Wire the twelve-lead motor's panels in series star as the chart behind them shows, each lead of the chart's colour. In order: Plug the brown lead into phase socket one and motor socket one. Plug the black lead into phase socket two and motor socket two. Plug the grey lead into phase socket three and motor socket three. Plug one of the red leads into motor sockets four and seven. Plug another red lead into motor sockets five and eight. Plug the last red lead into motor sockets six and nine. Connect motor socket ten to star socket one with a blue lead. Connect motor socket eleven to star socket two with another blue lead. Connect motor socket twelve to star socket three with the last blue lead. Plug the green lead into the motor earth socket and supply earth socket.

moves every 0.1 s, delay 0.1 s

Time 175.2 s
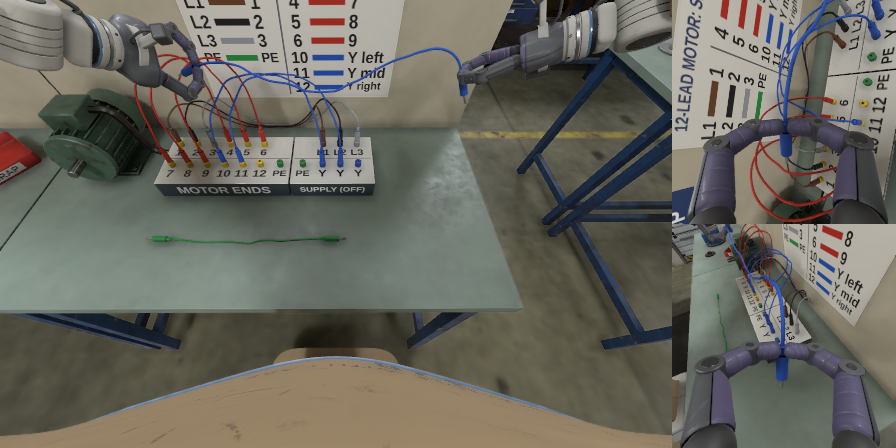C557 R557567377419548533547522585001t500489630i500507630e604530297 L442565382543549576523575438001t500511629i500493629e377528284 E500557

R482506523491514505500t500515490i500479484 L511509514519495478500
R480509515493512503500e485511507 L508512508517494477500e503543499
R478511510494511502500t500513492i500480487 L507513505514492475500e508543503
R477512506496509502500t500514491i500479485 L507514502510491475500e513541505
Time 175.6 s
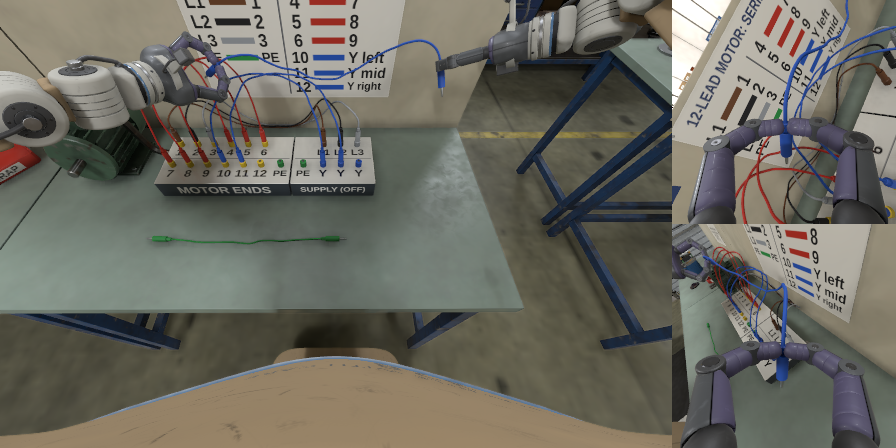C557 R549570386422548541559534573001t500490630i500507630e597533300 L447569388547516587553574458001t500511629i500493629e378544284 E500557

R476513503497508502500e496524500 L507516500505490474500
R475513500499508502500t500511493i500483489e498531499 L506516499500487474500
R476513498500507501500t500507495i500488493e496532497 L505516498495485476500
R478514497502507501500t500507496i500489494 L505515497491484478500
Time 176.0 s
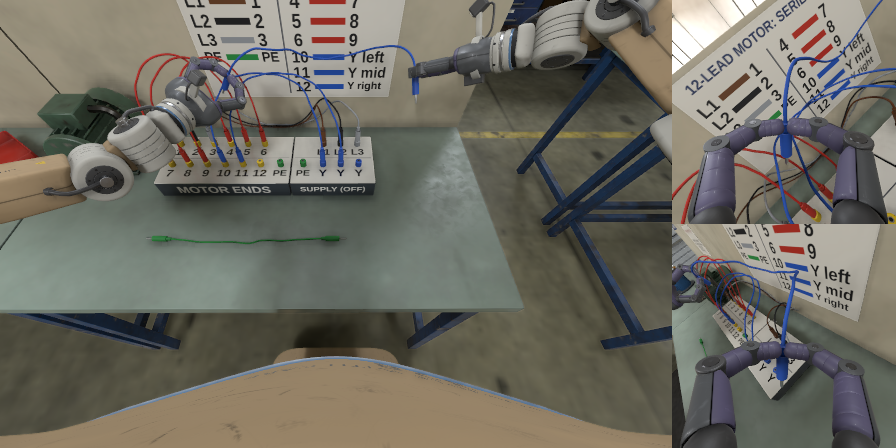C557 R539576388426547548566538565001t500490630i500507630e597545299 L449575388534501594582549470001t500511629i500493629e385558286 E500557

R478514496503506501500 L506515497489483481500
R478514494504505501500i500488493 L506515496487482483500
R477516494506505501500i500489494e493535491 L505516495486481485500
R477520492509505501500e489544486 L505519493486479487500
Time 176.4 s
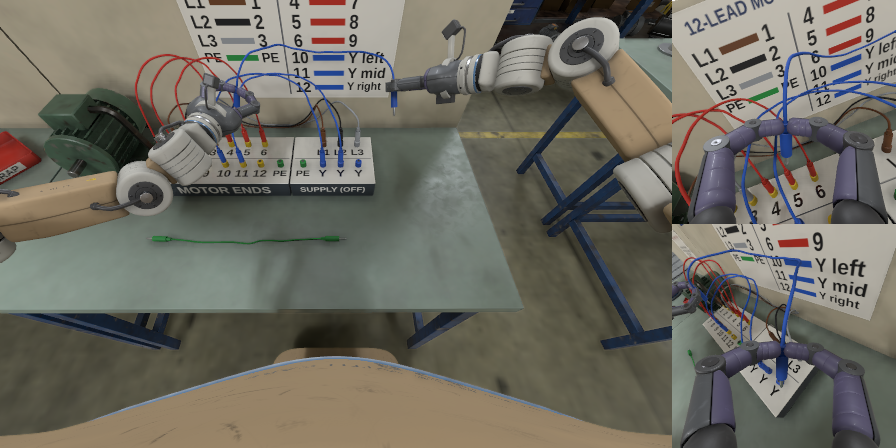C557 R529583387430544556571535561002t500489630i500507631e597559296 L450583388511514598596523486001t500511629i500493629e392565289 E500557

R477524490512505502500t500508495i500488493e489548480 L506523491487479488500
R477528487517504502500i500489493 L506528488491480490500e535511513
R478533484522503502500i500488492 L505533486498482492500e538508513
R482534484525502501500t500510494i500486491 L504534486506487494500e539509511
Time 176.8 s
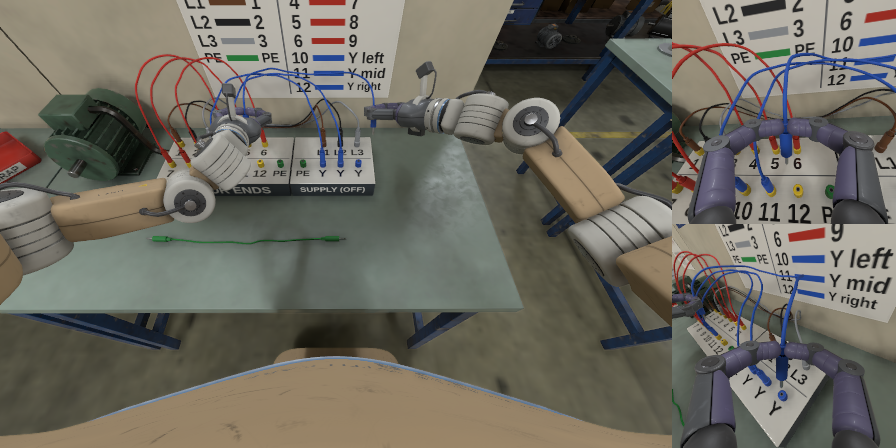C557 R520595383433528568574522564002t500489630i500508631e593580285 L452596383487526596599507512001t500511629i500493629e406570294 E500557

R487530487525502501500t500511493i500484489 L503529488513492497500
R491526490521501501500t500510494i500486491 L501525490515496499500
R495519494516501501500t500511493i500484489 L501517493514498500500
R498509496509500500500t500510494i500485491 L500508496509499500500
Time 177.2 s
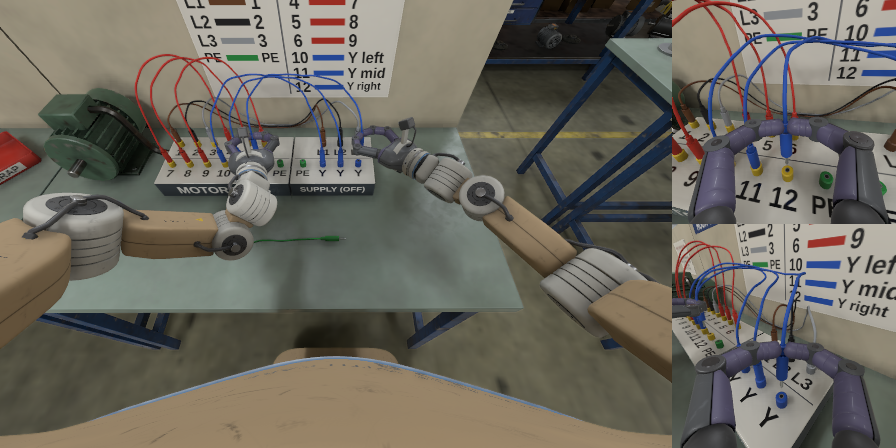C557 R516605380434507575575503566001t500490630i500507631e587590277 L453606380480509598598500520001t500511629i500493629e419577293 E500557

R500502497504500500500t500507496i500489493
R500498499
hold
hold
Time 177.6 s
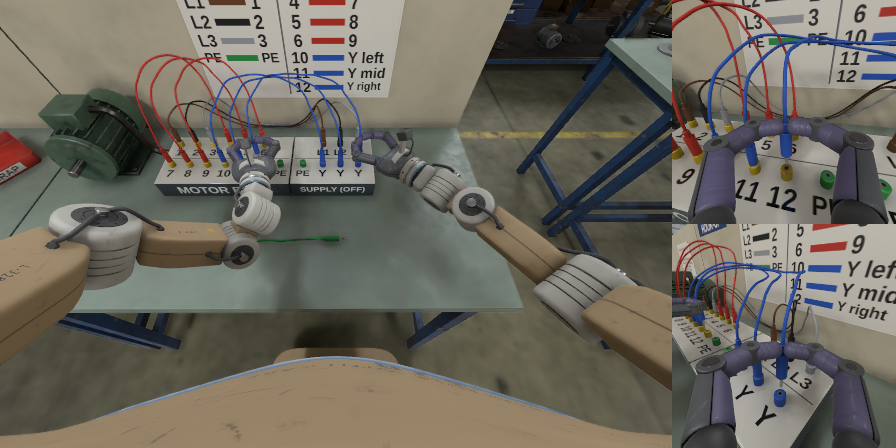C557 R516606380434504575575501566001t500490630i500508631e587591277 L453607380480506598598500520001t500511629i500493629e421578292 E500557

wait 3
L499498498
R499498498
hold
hold
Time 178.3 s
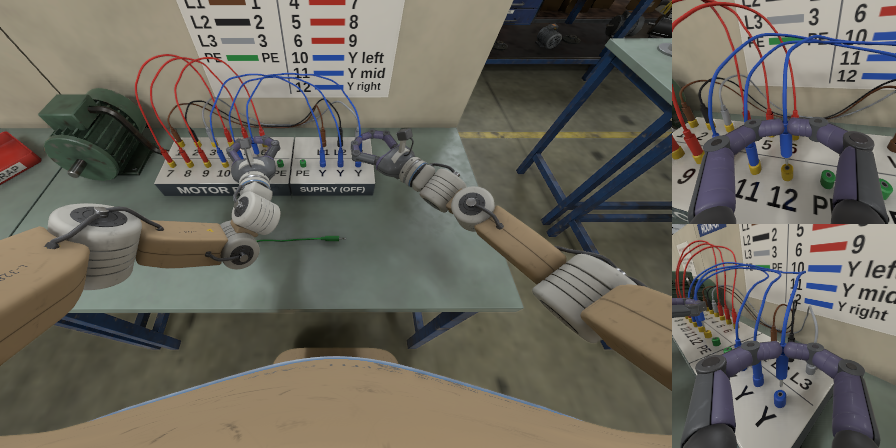C557 R516606379434504575575501566001t500490630i500508631e587591277 L452607380480506598598500520001t500511629i500493629e421578292 E500557

R500498499
R500500499501500500500 L500499499501500500500
R501503498502500500500 L500502500503501500500
R501506497 L500505500
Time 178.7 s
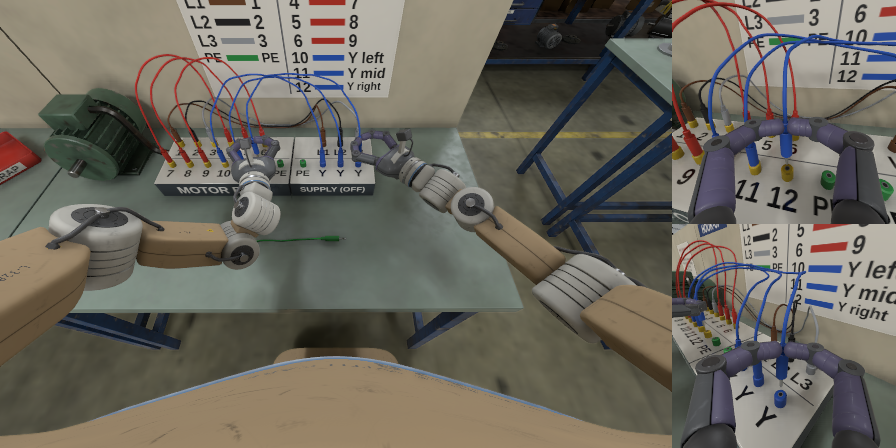C557 R516607379434503575575500566001t500490630i500508631e586591276 L453607380480504598598499520001t500511629i500493629e422579292 E500557

R500505498 L499506499
R500505498 L499505499
R500505498 L500505498
R501506498 L500506498
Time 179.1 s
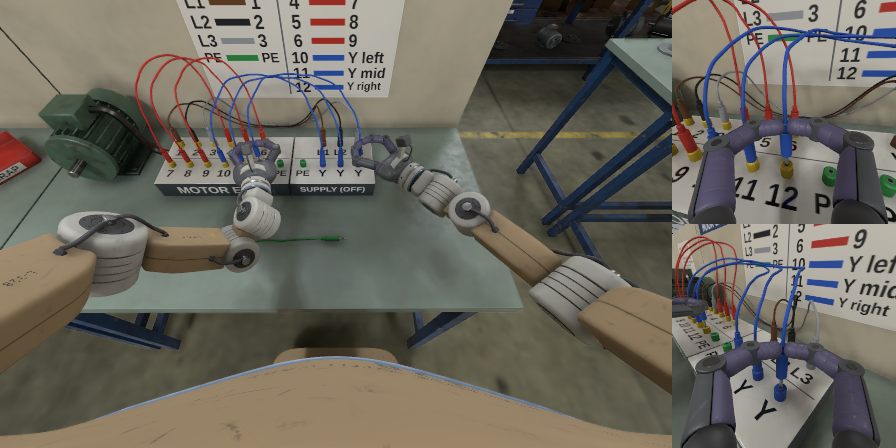C557 R516610379434503575575500566001t500490630i500508631e585592276 L452610380481504598598499519001t500511629i500493629e423581290 E500557

R501507498 L500506498
R501507498 L500507499
R500509498t500508495i500487492 L500508499
R500509498t500507496i500488493 L500508499
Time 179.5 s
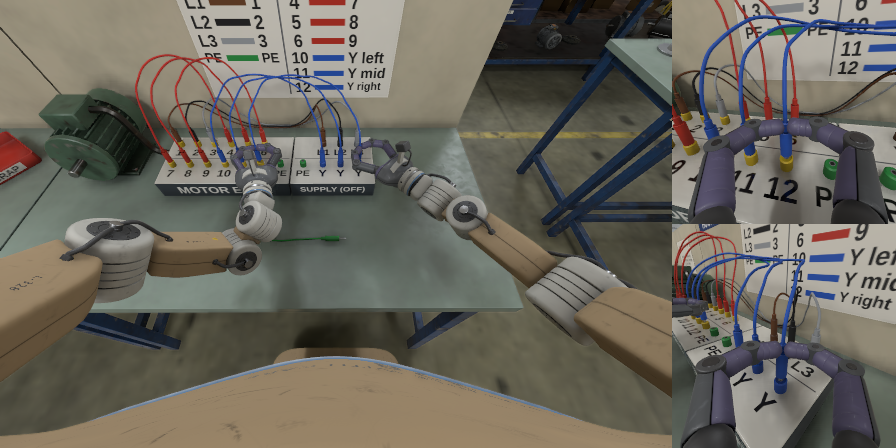C557 R516613379434503575575500566001t500490630i500508631e584592277 L452613381481503598598499519001t500511629i500493629e424583289 E500557

R500511498t500509494i500486491 L500510498500500501500
R500510499t500510493i500484489 L500509498
R500507499t500511492i500482487
Rt500513491i500480485
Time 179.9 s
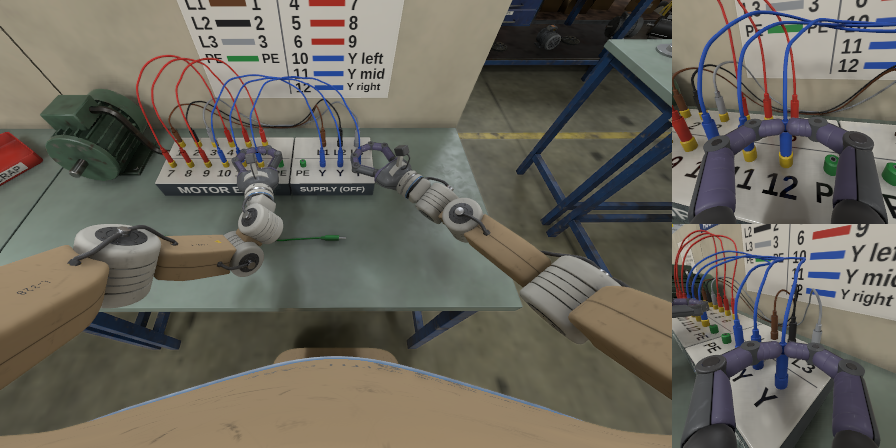C557 R516615380434502575575500566001t500490630i500508631e582592278 L452615382480502598598499520001t500510629i500493629e426584289 E500557

Rt500514490i500478484 L499507499
Rt500515490i500477483
R500505499t500508495i500487492 L499505499t500488493i500518488
R500500499t500499500i500499500 L499500499t500496497i500507495
R500498499t500498500i500502500 L499498499t500506500i500493500
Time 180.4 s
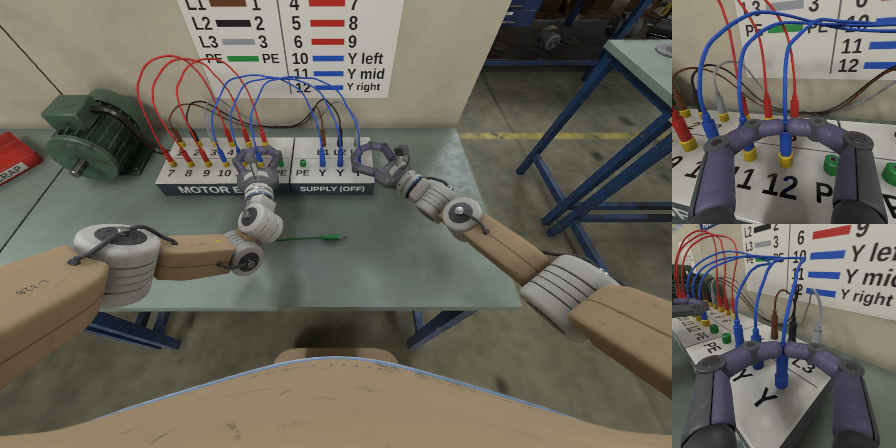C557 R516615380434502575575500566001t500490630i500508631e583592278 L452615382481503598598499519001t500510629i500493629e425584290 E500557

R500498499t500496500i500505500 Lt500509501i500488501
R503497495t500490500i500513500 L501497494500501502500t500510502i500487502
R509496488499498500500t500489500 L503495485499504504500t500506502
R513494483498494500500i500507500 L503493479496509508500t500501500i500497500
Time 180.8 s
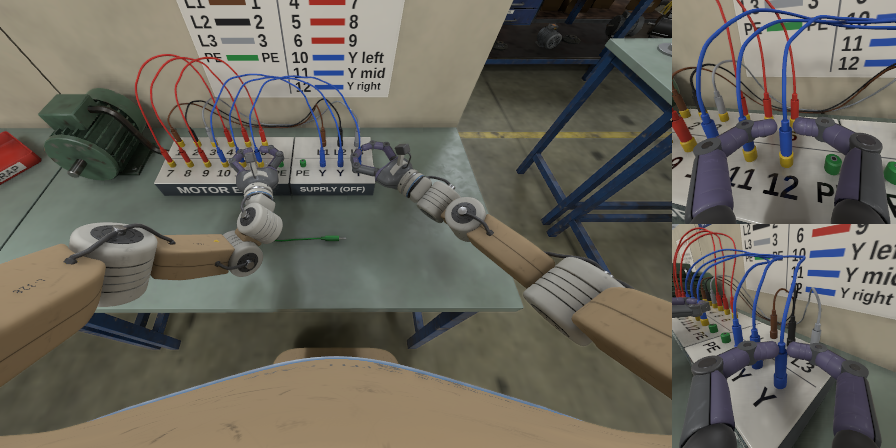C557 R517614378434504575575500566016t500482630i500515631e586593274 L453614379482504598598501518021t500520630i500482630e423583288 E500557

R514493483497491501500t500499500 L503493479493513513500
R512494485496489501500t500502500 L502494483491515516500i500501500
R510494487495488501500t500503500 L501494485490517517500
R509494487495487501500 L501494486489518517500
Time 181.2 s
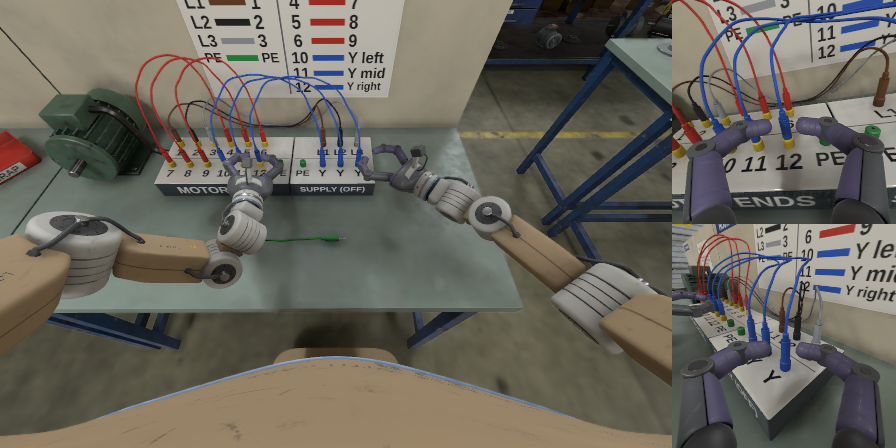C557 R522613371424507565565505575024t500479630i500520631e595589274 L454613372499513599598521498023t500520630i500481630e407575291 E500557

R508495487495486500500 L501495486488518518500
R508496487495484499500 L501496486488517518500
R508496486495483499500 L501496486487517517500
R508497483496482498500 L500498484486517516500
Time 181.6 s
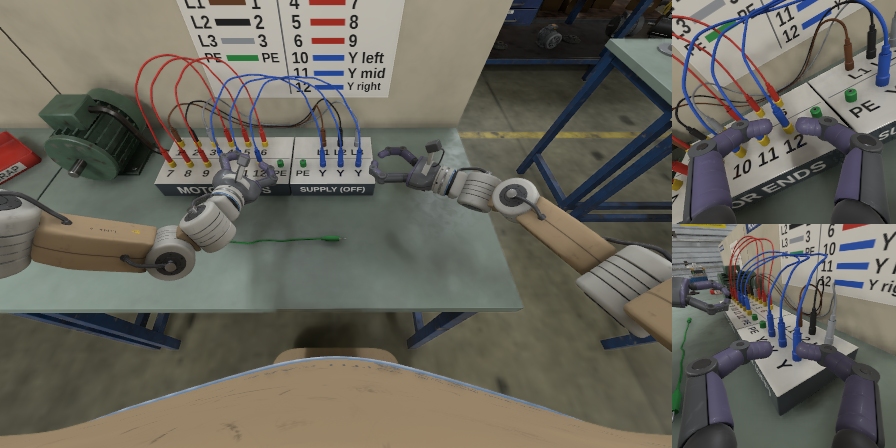C557 R525611366413511547548511587022t500480630i500520631e600582280 L455612366517531594586542471022t500520630i500481630e391562290 E500557

R509499479496479496500 L498500481485517517500
R510501476497476494500 L496504477484516516500
R510502473499475492500e484461532 L493507474485514514500e488472498
R510503471501476488500e486464526 L491510472485513513500
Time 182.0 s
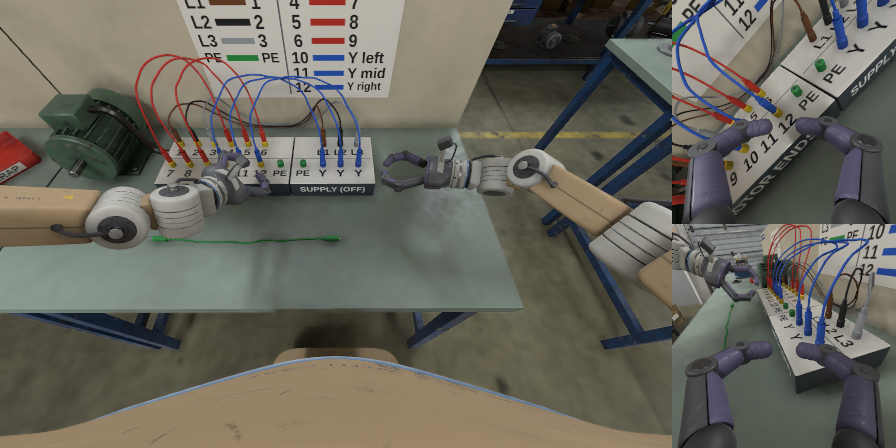C557 R529612356403518519521514597022t500481630i500520631e598568291 L455614358527553580565551444022t500519630i500481630e382550287 E500557

R508506470503478484500 L491511472486512513500
R507506471504481480500 L491510473485512512500
R506507473505485477500 L492508475484512512500
R505507475506489475500 L492507477484511511500
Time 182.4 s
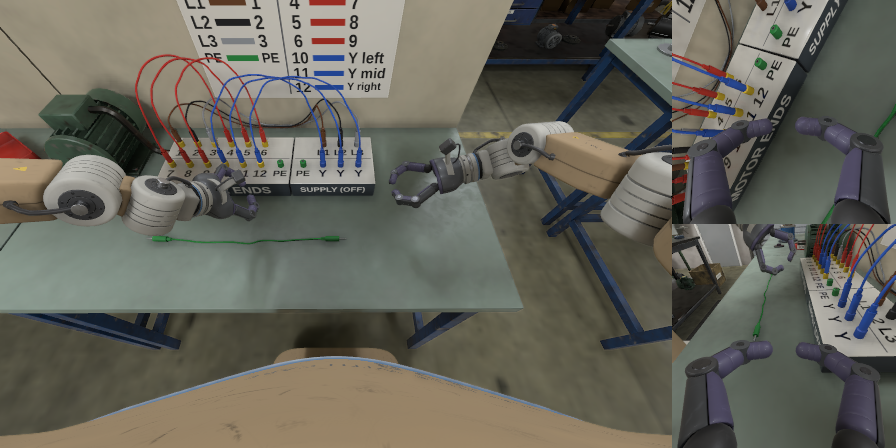C557 R533616345409541493496508600022t500481630i500520631e600557296 L451619346529572563544548424022t500519630i500481630e381542288 E500557

R504507477507492474500 L493505480485511510500
R504506479506496473500 L494505482484511510500
R503505481505499473500 L495504483485511509500
R503506483505502473500 L495504484485511507500
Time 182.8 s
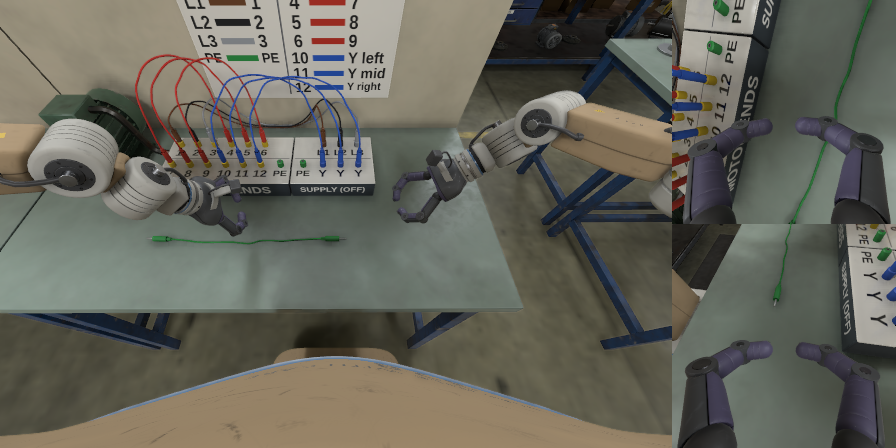C557 R535620336431572490489503599022t500481630i500520631e606550294 L449622338526587541524535410022t500519630i500481630e384536291 E500557

R502506485504504473500e491485507 L495505485485511506500
R502507487503505474500e482484512 L496506486485511506500
R501509488503506475500 L497507487484511505500e519494514
R501511490502506479500 L498508490485510503500e519496514
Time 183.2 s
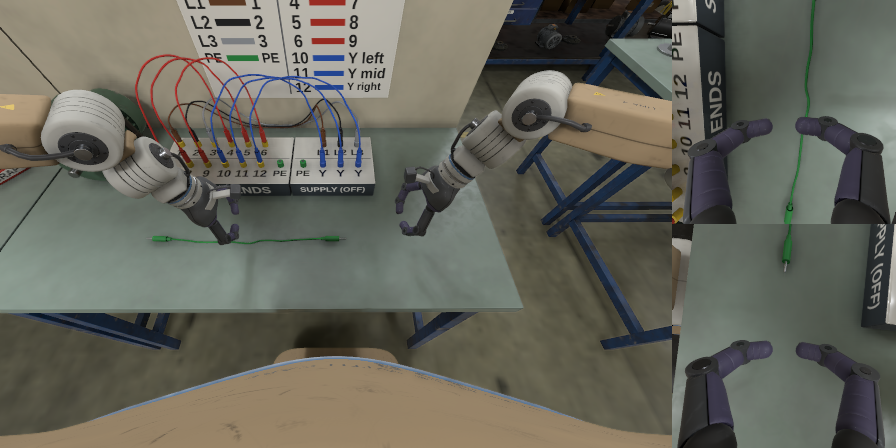C557 R537624330462592497496501600022t500481630i500520631e601544298 L447625331523596518507517402022t500519630i500481630e389533295 E500557

R501511493501505485500 L499508493487510502500
R501509496500503492500 L500507495491507501500
L501503497496504501500
hold
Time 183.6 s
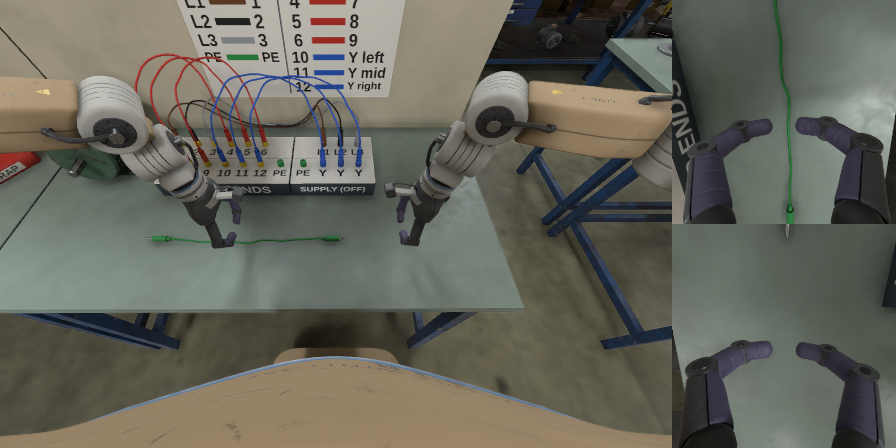C557 R537629328480598500502500600022t500481630i500520631e595544301 L446629328521598499495500400022t500519630i500481630e395533298 E500557

hold
B500501500
B500508500
B500521500
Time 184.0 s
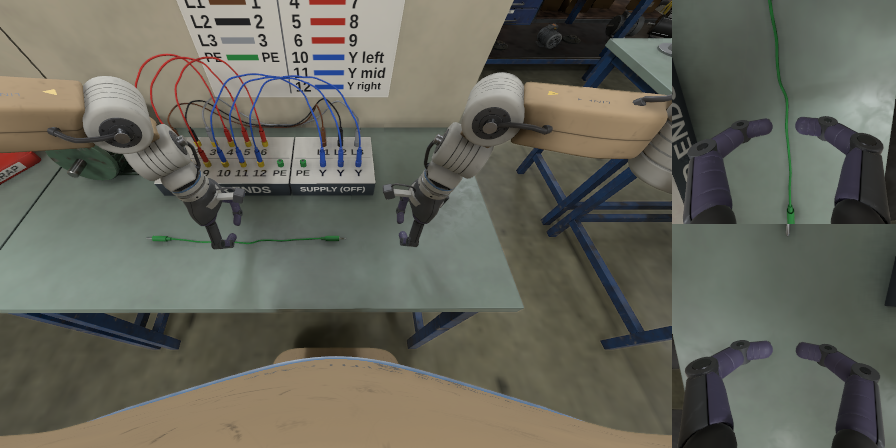C557 R537629328480598500502500600022t500481630i500520631e593544301 L446629328521598499494500400022t500519630i500481630e394533298 E500557

B500536500
B500549500
B500557501
B501559501
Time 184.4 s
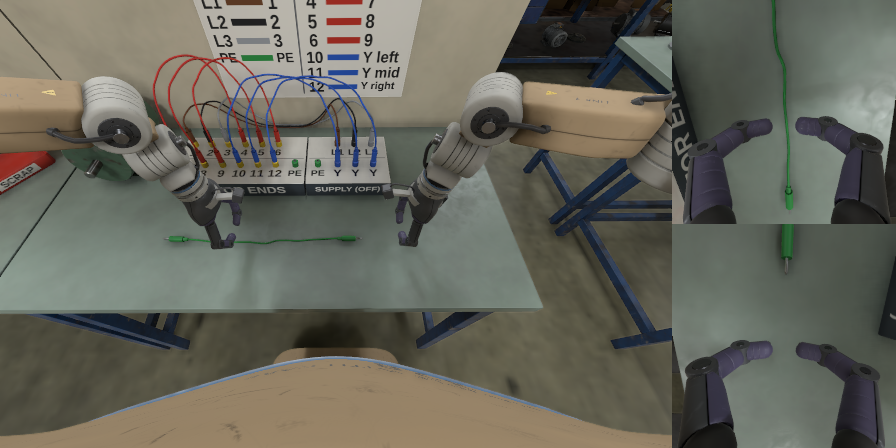C557 R537629328480598500502501600022t500481630i500520631e590544301 L445629328521598499494500400022t500519630i500481630e391533298 E500557

B501557501
B500550500
B500539500
B500524501
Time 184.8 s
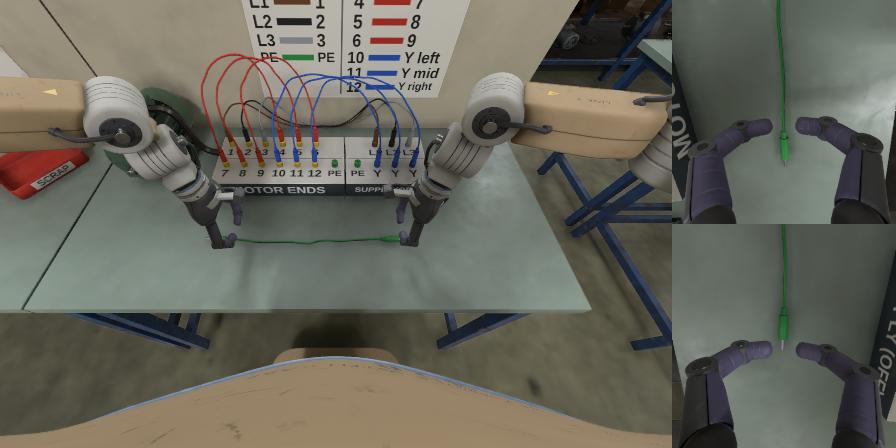C557 R538629328480598500502501600022t500481630i500520631e594544301 L447629328521598499494500400022t500519630i500481630e394533298 E500557

hold
hold
hold
hold
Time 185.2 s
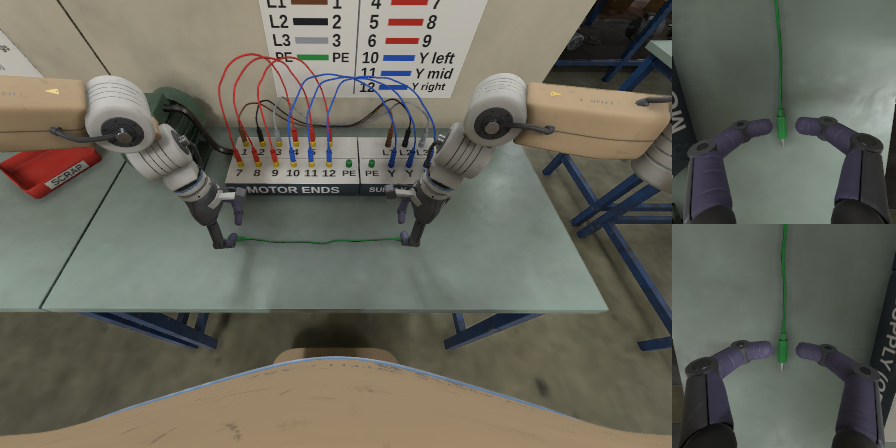C557 R538629328479598500502501600022t500481630i500520631e595544301 L447629328521598499494500400022t500519630i500481630e395533298 E500557

hold
hold
hold
L501498499
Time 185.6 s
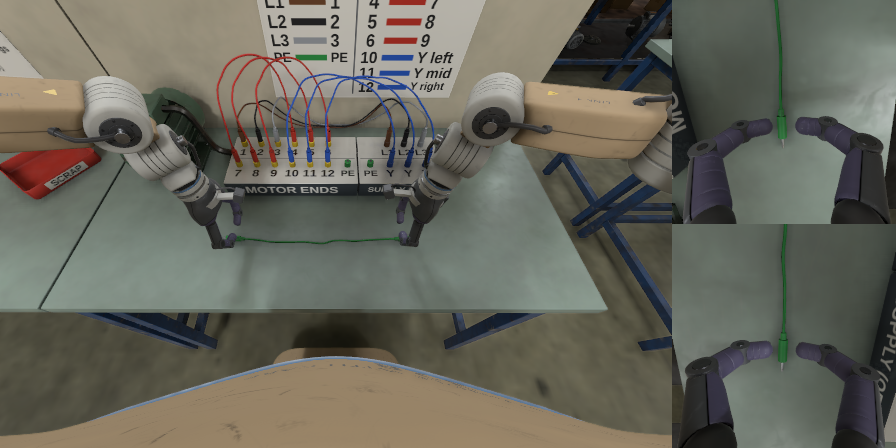C557 R537629328480598500502501600022t500481630i500520631e595544301 L446629328521598499494500400022t500519630i500481630e395533298 E500557

hold
hold
R500508499500500492500 L500507501500500508500
R499518499500500484500 L500517502501499516500
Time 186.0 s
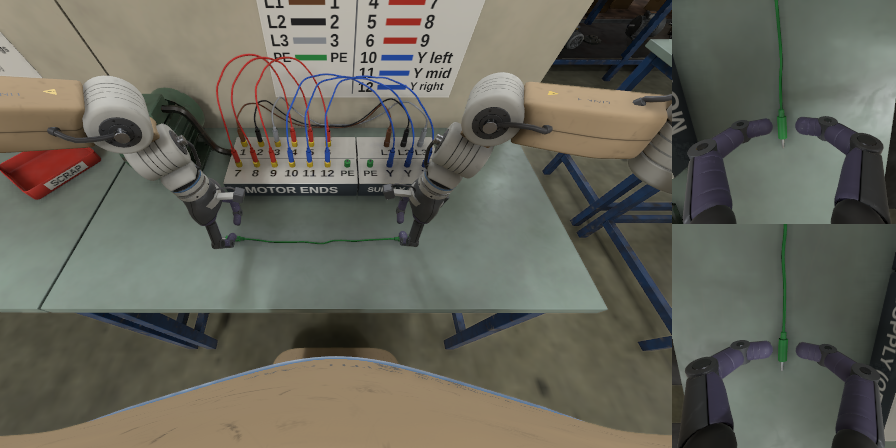C557 R538629328481598500502501600022t500481630i500520631e592544302 L446629328520598499494500400022t500519630i500481630e397533299 E500557

R498523499501500484500 L501523502501499516500
R499522498501500488500t500504500i500494499 L501523501501500512500t500496500i500505500
R500518498501500493500 L501518499500500507500
R500512498 L500512498t500496500i500505500
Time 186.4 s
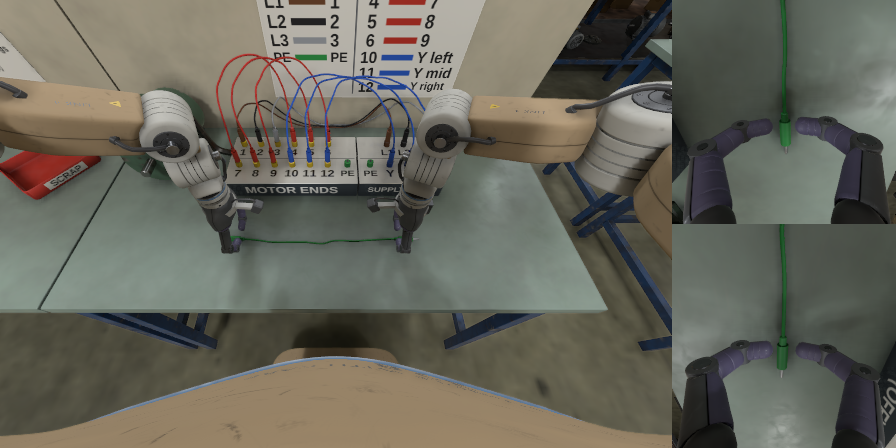C557 R538639328500600500502500600018t500482630i500517631e578548304 L446639329500600500495500400018t500518630i500483631e410538304 E500557

R501505498500500499500t500503500i500495500 Lt500497500i500505500
Rt500503500i500495500 Lt500497500i500505500
R500499499t500503500i500495500 Lt500497500i500505500
Rt500504500i500495500 Lt500497500i500505500
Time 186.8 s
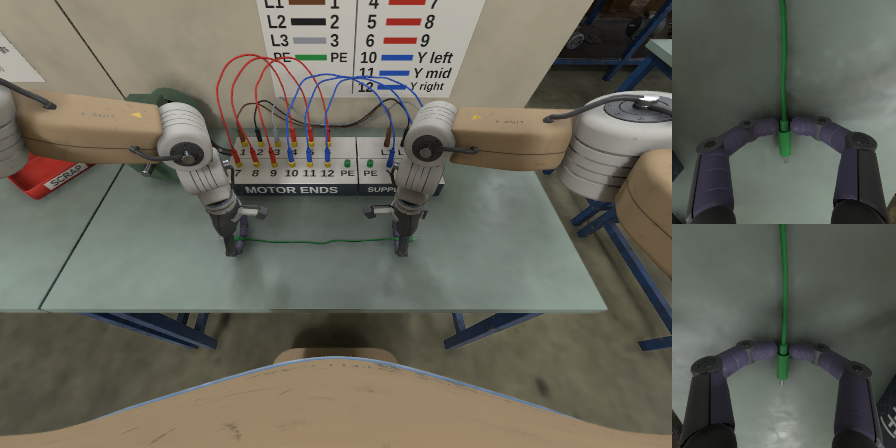C557 R538641328502600500502500600008t500486630i500511631e577549304 L446641329499600500495500400008t500514630i500489631e410539304 E500557

Rt500501499i500497498 L500499499t500500499i500503498
R501498499t500505496i500490494 L500498499t500496497i500507495
R501494499500500501500t500510493i500484488 L500493499t500495496i500509494
R501486499500500502500t500512492i500482487 L500486499500500499500
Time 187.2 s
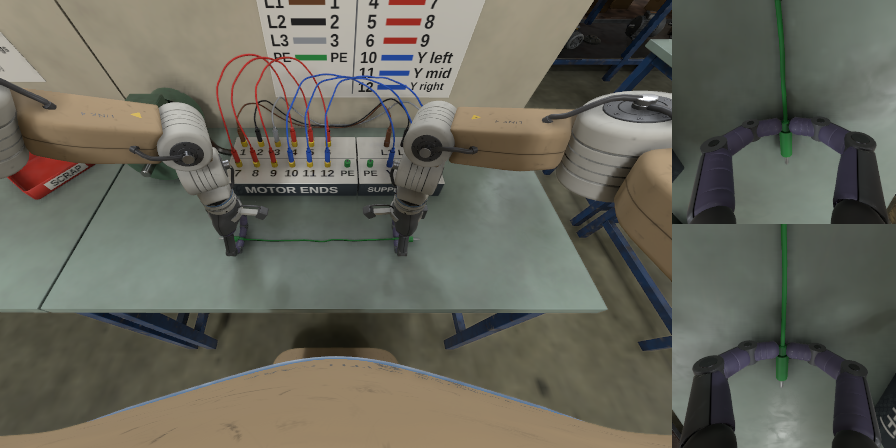C557 R538641328502600500502500600003t500488629i500508629e578548304 L446641329499600500495500400004t500512629i500491629e410539304 E500557

R501477498500500505500t500513492i500481487 L500477499500500495500t500494497i500508496
R501471498500500509500t500509495i500485492 L500471499500500490500e477482492
R501469498500500514500t500507497i500489495 L499469498500500486500t500494497i500509495
R502471499500500516500t500506497i500490495 L499471498499500484500t500493497i500512494
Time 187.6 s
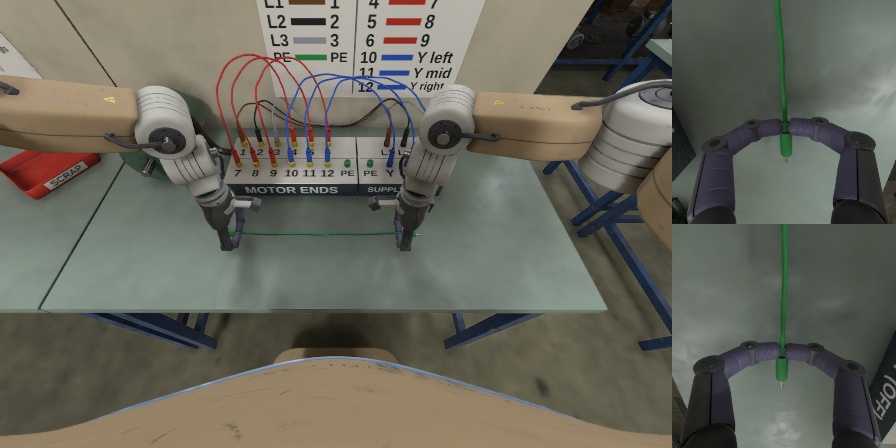C557 R537632328493600500502500600002t500489629i500507629e588544303 L446631329508600500495500400003t500511629i500492629e401532301 E500557

R502482499500500512500t500508496i500487493 L499481499499500489500t500491495i500514492
R501492499t500510494i500485491 Lt500490494i500516490
Rt500512493i500483489 Lt500489493i500517488
Rt500513492i500481487 Lt500487492i500520486
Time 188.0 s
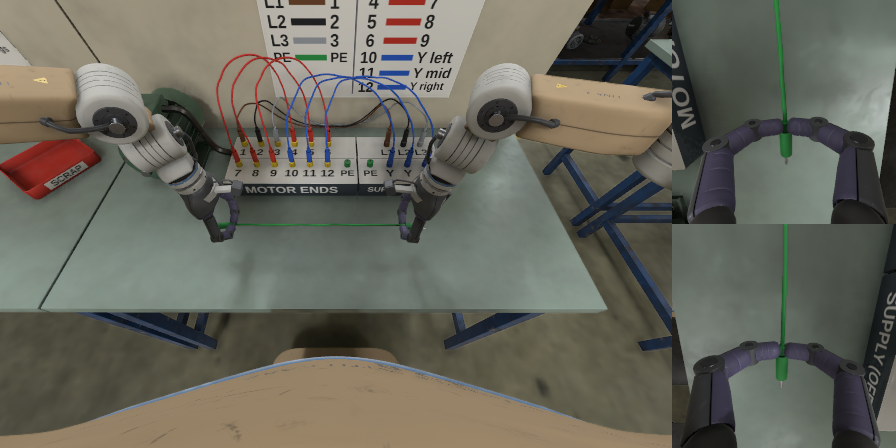C557 R537625328479598501502500600002t500489629i500507630e595543301 L446625330521598499495500400002t500511629i500493629e395531298 E500557

R501499499t500514491i500479485 L500499498501500499500
R501496499503500504500e509499497 L501496498505498495500t500487492i500520486
R500493500505499509500e522501491 L501493499509495490500
R499490501507499514500e532505485 L502489500513493485500
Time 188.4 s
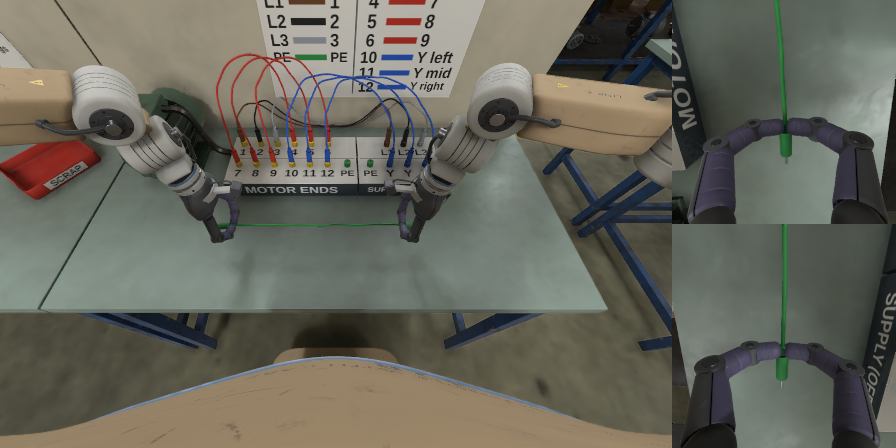C557 R537625328476597503502498600001t500490629i500507630e599543299 L446625329525597503497504400001t500510629i500493629e389532294 E500557

R497489502508499517500 L502486501515492482500
R496487504509500519500 L504483503516491479500
R495485505508501520500 L505482504516490478500
R494483507507502521500 L506480506515489477500
